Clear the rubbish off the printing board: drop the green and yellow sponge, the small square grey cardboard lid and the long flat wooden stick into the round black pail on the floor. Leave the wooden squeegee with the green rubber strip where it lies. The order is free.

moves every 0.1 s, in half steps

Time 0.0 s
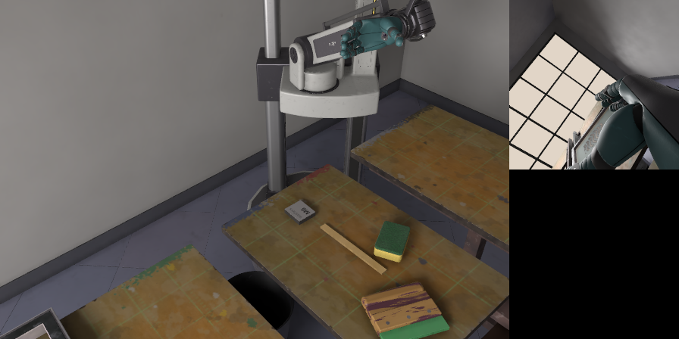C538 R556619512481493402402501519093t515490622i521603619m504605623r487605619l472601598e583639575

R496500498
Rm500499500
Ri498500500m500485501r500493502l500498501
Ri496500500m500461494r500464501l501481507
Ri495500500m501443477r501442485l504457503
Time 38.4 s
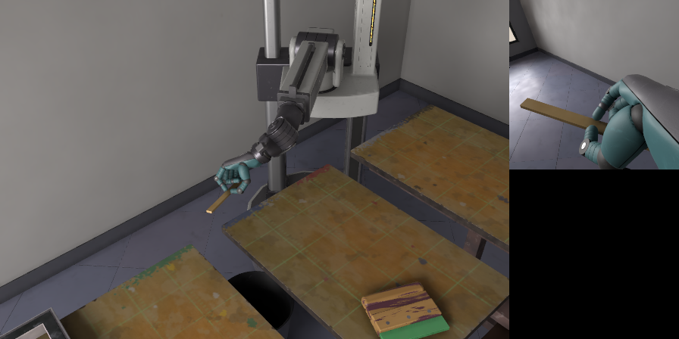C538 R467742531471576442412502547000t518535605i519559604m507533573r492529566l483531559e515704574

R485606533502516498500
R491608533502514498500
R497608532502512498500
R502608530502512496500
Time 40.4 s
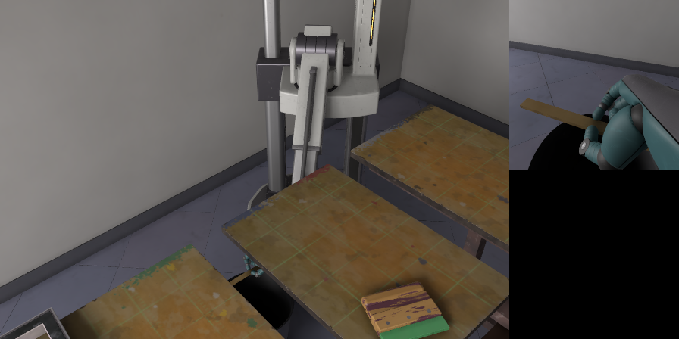C538 R477856553454581463437500578000t518535605i519559604m507533573r492529566l483531559e523800569

R508562503504506498500
R506546504502504498500t500502498i501497498r500500499l500500501
R504532502502502498500t499500500i500501500r500500501l500501500
R502518500502502498500t500499500r499500500l501500500
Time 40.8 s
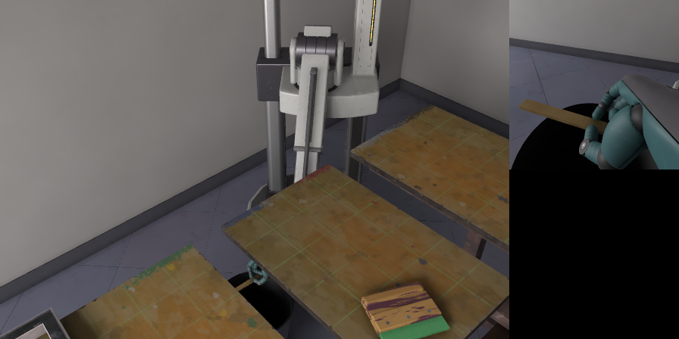C538 R478866554453581465440500580000t518535605i519559604m507533573r492529566l483531559e524810568

Rr500500499l501500500
Rt500497500i499503501m500501504r500500503l500500503
Rt500494501i499506501m500502508r500501507l500500506
Rt500492500i499509501m500502506l500500504
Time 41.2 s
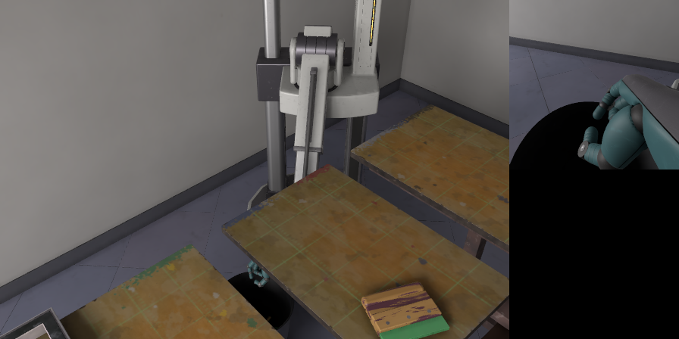C538 R478867554454582466441500580002t518531605i519562605m507534577r492529570l482531561e524810567

Rt499491499i498510500m500502505r499501506l500500505
Rt499491500i499510500m500501503r499501505l500502507
Rt499495501i499506500m500501503
Rt499498501m500501503r500501502
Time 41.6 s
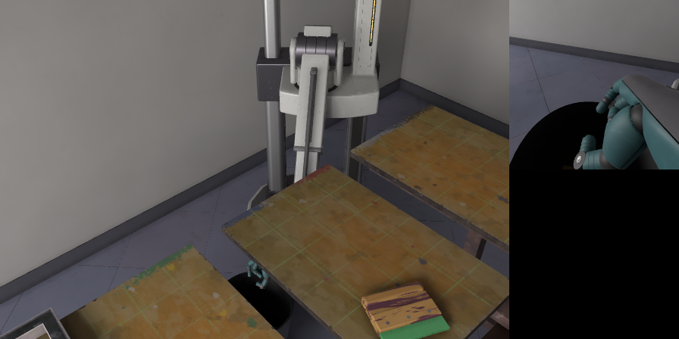C538 R478867554454582466441500580019t517521605i517574605m507536582r491531577l482532569e524810567

Rm500501504
hold
R498492500t500497501i500503500l500500501
R496478502t499493502i498507503
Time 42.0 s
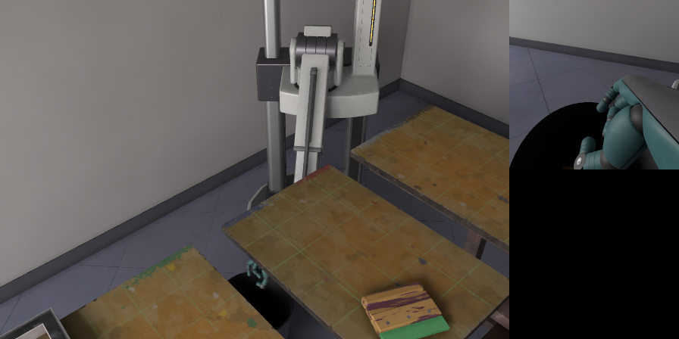C538 R478867554454582466441500580021t516520606i517575605m507536586r491531578l482532570e524810567

R496458502t498491506i498509508l500500501
R496440504t499489511i499510512
R494424506t500490513i500510513
R493408509t499490509i501509507
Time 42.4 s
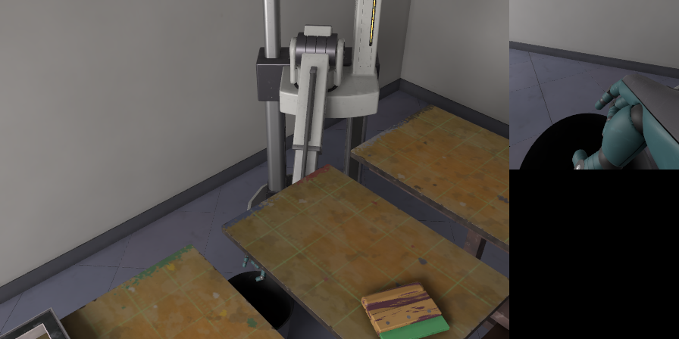C538 R477855555454582466441500580040t515507617i515589619m507536586r491531578l482532570e523798569

R492406507t502490504i501508501
R492420505t502489502i500509498
R494442504t502488501i500509497
R496460502t500492500
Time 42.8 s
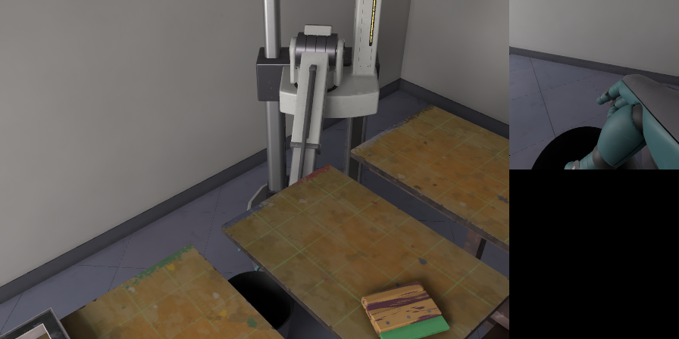C538 R476837557454582466441500580062t517492622i516601619m507536586r491531578l482532570e522783572

R498478500t498496500
R498490498
Rt499500500
hold
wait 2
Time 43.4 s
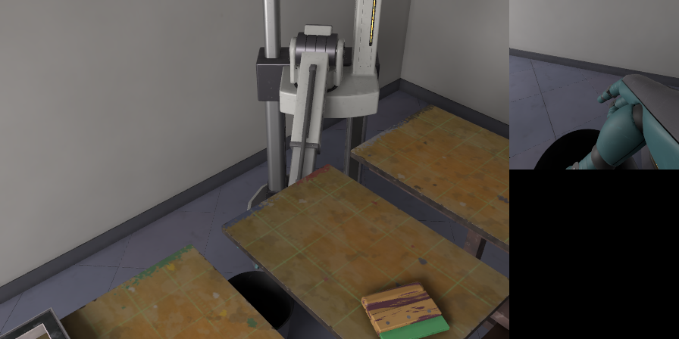C538 R476835557454582466441500580064t515490622i516603618m507536586r491531578l482532570e522780572

hold
hold
R502502498
hold
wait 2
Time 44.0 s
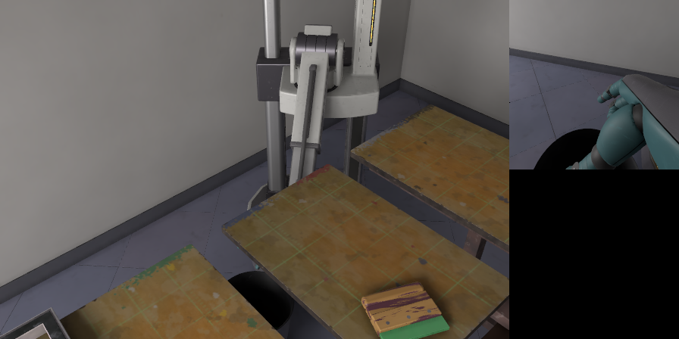C538 R476835557454582466441500580064t515490622i516603618m507536586r491531578l482532570e522780572

hold
hold
hold
hold
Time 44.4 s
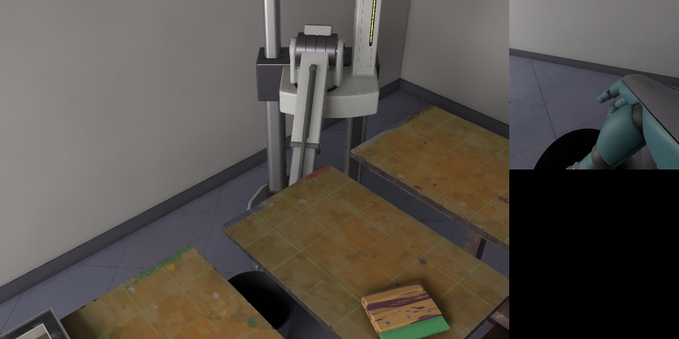C538 R476835557454582466441500580064t515490622i516603618m507536586r491531578l482532570e522780572

hold
